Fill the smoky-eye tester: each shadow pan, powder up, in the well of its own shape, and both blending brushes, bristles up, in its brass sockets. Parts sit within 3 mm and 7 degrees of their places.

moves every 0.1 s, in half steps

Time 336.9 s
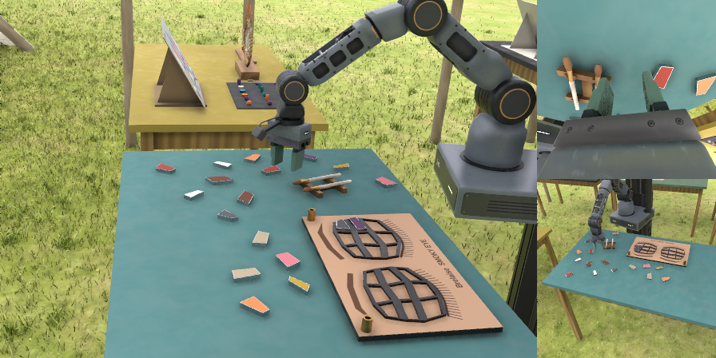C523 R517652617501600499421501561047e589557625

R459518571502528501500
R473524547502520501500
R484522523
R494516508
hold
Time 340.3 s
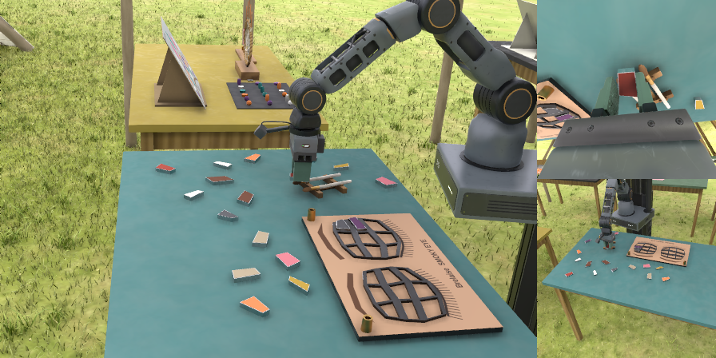C523 R528651595500600500500500600028e594552615

R557500391498570499500
R557500394498570499500
R558500392500572500500
R558500392500572500500
R557498391498572499500
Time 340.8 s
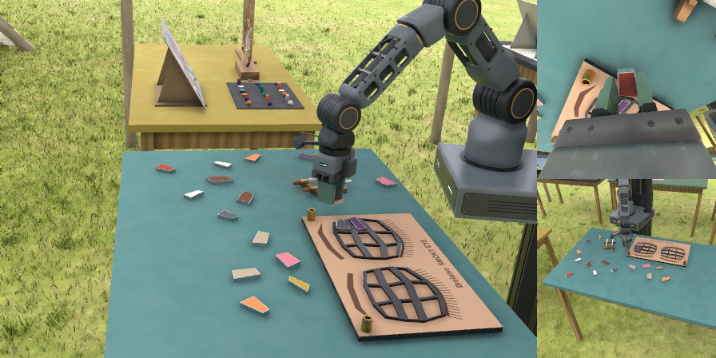C523 R543652567500600501560499580028e601551603

R555500393498572499500
R555502397498568499500
R553504403500564500500
R540508426499550502500
R526514450500534500500
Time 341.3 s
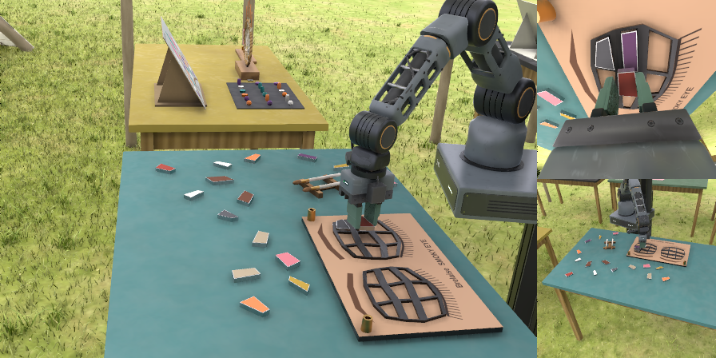C523 R557652542500600501594500535028e607554591

R511512476498518499500
R504506491
R500502500
hold
hold
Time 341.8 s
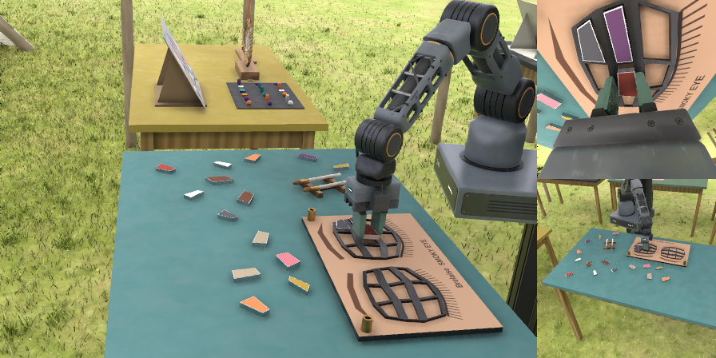C523 R558654539501600500596499528028e607556589

hold
R500504500
R500508500
R500512500
R500510500
R500510500
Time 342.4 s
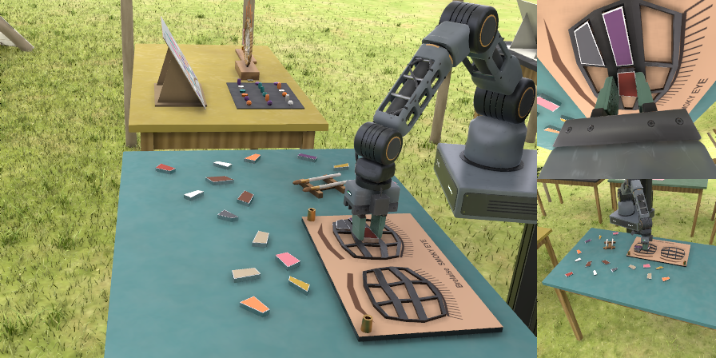C523 R558656539501600500596499528028e606557588

R500508500
hold
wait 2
R500500500500500500510
R500500500500500500505
hold
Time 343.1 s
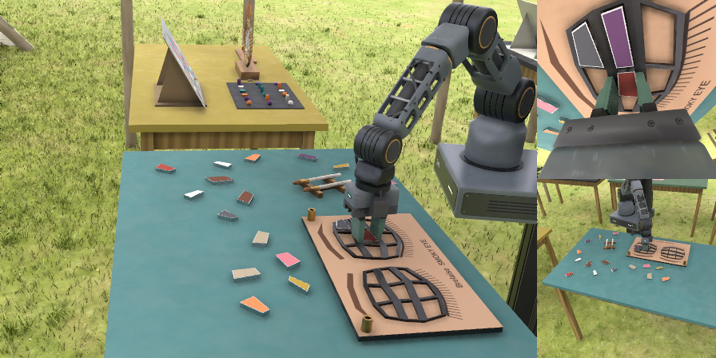C523 R558657539501600500596499528032e606557588

hold
hold
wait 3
R499494502
R501488503
R503476507
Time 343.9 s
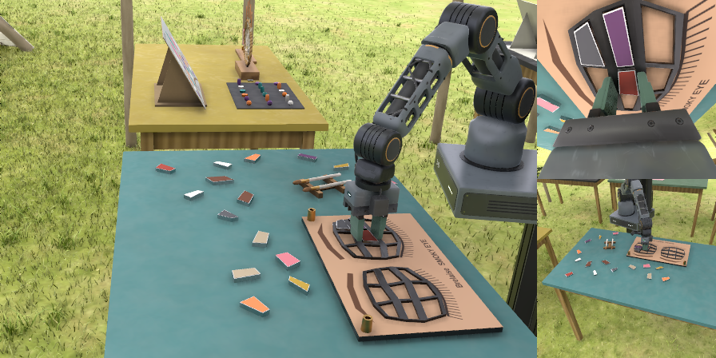C523 R558656539500600500596499528034e606557588

R504470515500498500516
R511476541500492500500
R521488569500488500500
R529494597500484500500
R533498616500482500500
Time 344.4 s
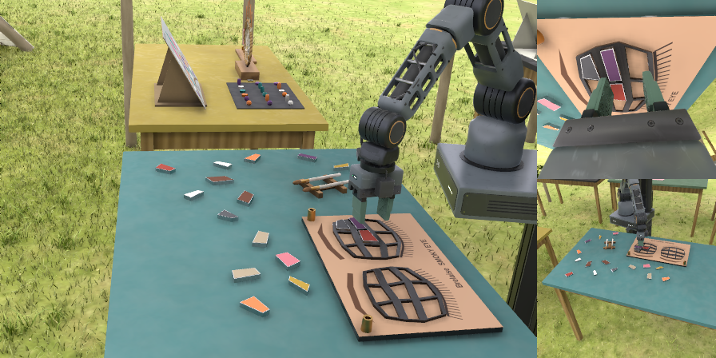C523 R562651552500600500594500535050e610547597

R537500624500482500500
R537500624502482501500
R537500624503480499500
R536500626501480498500
R536500626501480498500
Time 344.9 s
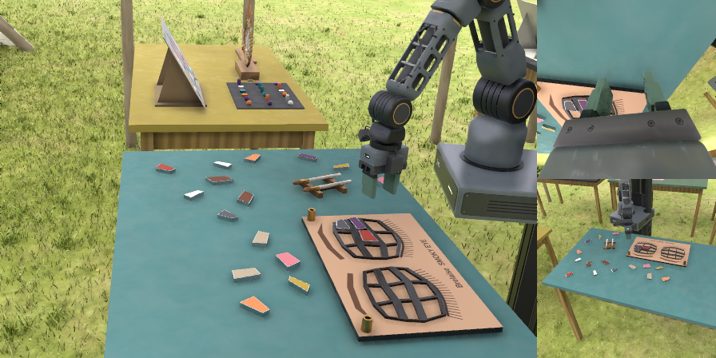C523 R572651585500600500586500551050e618536613

R536502626502480501500
R534504622502480501500
R532506613503482499500
R526516590503486499500
R519524566501490498500
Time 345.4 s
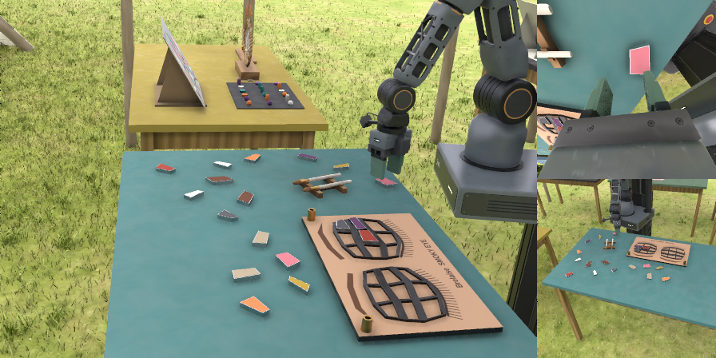C523 R580653614500600500577500564050e624531625

R510524536
R503516514
R499508502502500501500
hold
hold
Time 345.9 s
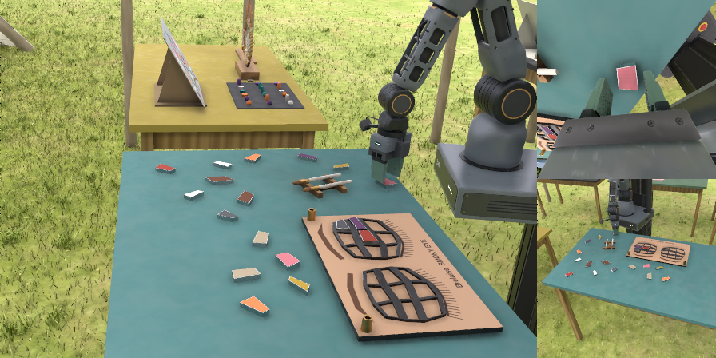C523 R581657618500600500575500566050e621532626

hold
R500506500
R500512500
R500516500
R500516500500500500460
